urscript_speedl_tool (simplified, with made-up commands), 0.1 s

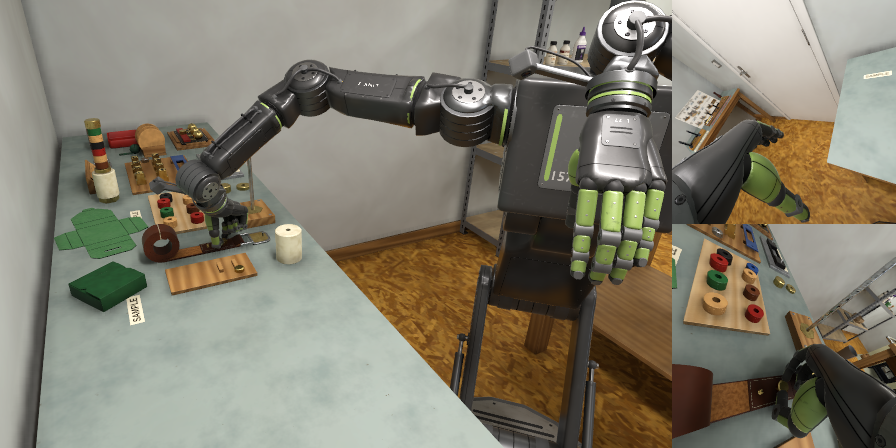R -249 533 949, 0 100 1, 21 -1 98, 5, tips 17 32 106, 19 61 108, 6 44 67, -10 41 60, -21 40 54. L 268 251 458, 0 100 0, 32 0 95, 96, tips 15 12 123, 21 -106 124, 4 -106 125, -13 -107 122, -28 -104 102. Base. Camera 1400, 0 45 89, 100 -1 0

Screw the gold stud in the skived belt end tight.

right: speedl(in_tool([-0.004, -0.007, -0.004, 0.00, 0.00, 1.11]), a=5)
right: rq_move(255)
right: set_thumb([0.002, 0.011, -0.011])
right: set_index([0.003, -0.015, -0.009])
right: set_middle([0.000, 0.000, 0.000])
right: set_ring([-0.005, 0.004, -0.009])
right: set_little([0.000, 0.006, -0.011])
left: speedl(in_tool([0.000, -0.003, 0.001, 0.00, 0.00, 0.00]), a=5)
left: rq_move(0)
left: set_thumb([0.000, 0.000, 0.000])
left: set_index([0.000, 0.000, 0.000])
left: set_middle([0.000, 0.000, 0.000])
left: set_ring([0.000, 0.000, 0.000])
left: set_little([0.000, 0.000, 0.000])
set_base([0.000, 0.000, 0.00])
